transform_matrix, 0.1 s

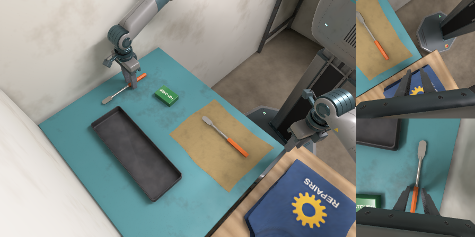R 735 -427 16, 0 0 -100, 23 -97 0, 38. L 378 178 110, 0 0 -100, -99 17 0, 29. Base. Camera 908 284 899, -26 -44 -86, -87 50 1
right matrix: 0.973 0.230 0.004 0.735 0.230 -0.973 0.003 -0.427 0.004 -0.002 -1.000 0.016; gripper: 0.038
left matrix: -0.168 -0.986 -0.002 0.378 -0.986 0.168 0.001 0.178 0.000 0.002 -1.000 0.110; gripper: 0.029
base: 0.000 0.000 0.000

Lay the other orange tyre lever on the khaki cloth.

right matrix: 0.973 0.230 0.004 0.735 0.230 -0.973 0.003 -0.428 0.004 -0.002 -1.000 0.016; gripper: 0.000
left matrix: -0.168 -0.986 -0.002 0.378 -0.986 0.168 0.001 0.178 0.000 0.002 -1.000 0.109
